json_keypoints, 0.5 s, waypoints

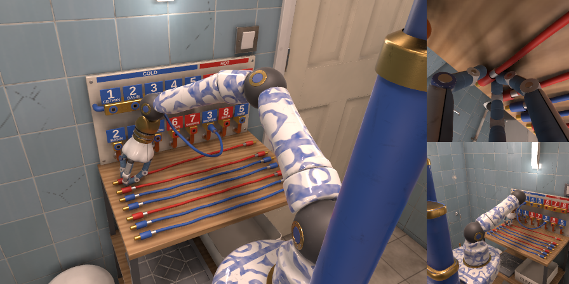R 626 170 15, 7 34 -94, -97 -21 -15, 11, tips 0 -27 147, 4 3 147, -8 3 149. Base. Camera -172 389 675, 70 -46 -54, -52 -85 4
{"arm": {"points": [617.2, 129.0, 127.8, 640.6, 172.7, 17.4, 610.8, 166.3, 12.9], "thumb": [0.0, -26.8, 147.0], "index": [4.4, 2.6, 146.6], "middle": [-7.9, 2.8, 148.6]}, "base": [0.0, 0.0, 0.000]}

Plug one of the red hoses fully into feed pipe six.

{"arm": {"points": [610.4, 130.6, 143.8, 646.0, 176.1, 35.1, 593.1, 165.8, 27.2], "thumb": [0.0, 2.9, 130.5], "index": [-29.8, -17.2, 112.4], "middle": [31.4, -18.2, 110.3]}}
